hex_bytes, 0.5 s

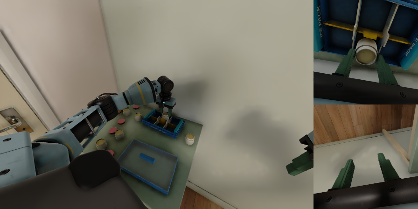R 348 260 114, 6 99 13, -89 0 46, 50. L 58 404 538, 8 99 13, -85 0 53, 44. Base. Head 41 32. Camera 802, 0 53 85, 100 0 0

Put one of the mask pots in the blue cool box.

8008008008008008008C3831803906800800800759800800800800800
